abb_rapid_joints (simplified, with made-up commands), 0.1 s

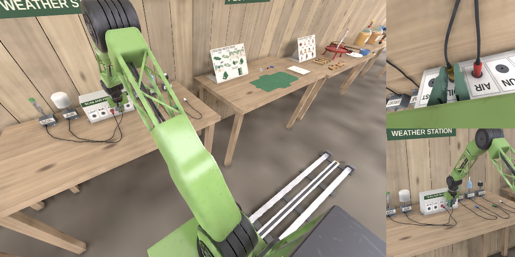R joints -7 44 94 -7 22 12, 989 99 44, 34 0 -94, 0 100 0, 14. Torso joints 563. Base. Camera 10 150 670, 62 -40 -68, -54 -84 0
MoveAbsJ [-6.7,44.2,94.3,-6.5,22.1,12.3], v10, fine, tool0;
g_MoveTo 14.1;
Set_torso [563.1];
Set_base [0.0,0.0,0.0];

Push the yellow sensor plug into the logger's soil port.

MoveAbsJ [-6.6,44.7,93.2,-6.3,22.6,12.1], v50, fine, tool0;
g_MoveTo 0.0;
